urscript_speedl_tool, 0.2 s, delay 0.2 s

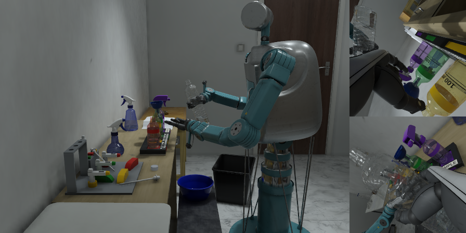R 115 282 1668, 7 -6 -100, -92 39 -9, 40, tips 14 16 123, 21 75 125, 4 67 128. L -28 349 1519, -93 -20 32, -31 -9 -95, 51, tips 15 -2 124, 15 -91 125, 6 -44 74. Base. Camera 1225, 0 21 98, 100 2 0

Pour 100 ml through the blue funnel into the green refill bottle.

speedl(in_tool([-0.181, -0.010, -0.035, 0.19, -0.03, -0.42]), a=5) # right
rq_move(188) # right
set_thumb([0.000, 0.000, 0.000]) # right
set_index([0.000, 0.000, 0.000]) # right
set_middle([0.000, 0.000, 0.000]) # right
speedl(in_tool([0.033, 0.074, -0.037, 0.11, 0.15, -0.15]), a=5) # left
rq_move(120) # left
set_thumb([0.000, 0.000, 0.000]) # left
set_index([0.000, 0.000, 0.000]) # left
set_middle([0.000, 0.000, 0.000]) # left
set_base([0.000, 0.000, 0.00])
